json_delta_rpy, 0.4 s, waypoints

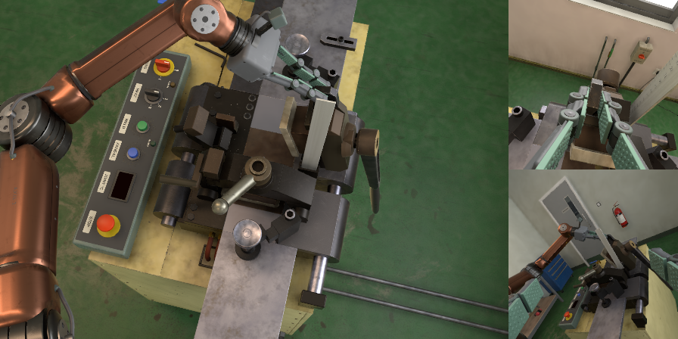R 498 -58 1341, 6 100 -7, 95 -8 -30, 138. L 552 605 1189, 71 -37 -60, -46 -89 0, 16. Camera 319 150 2067, 8 35 -93, 97 -24 0

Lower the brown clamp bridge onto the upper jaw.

{"right": {"position": {"x": -1.1, "y": 3.5, "z": 0.4}, "rotation": {"roll": -0.1, "pitch": 0.0, "yaw": 0.0}}, "left": {"position": {"x": -66.8, "y": 34.6, "z": -31.2}, "rotation": {"roll": -0.5, "pitch": 0.0, "yaw": 0.2}, "grip": 0.00}}
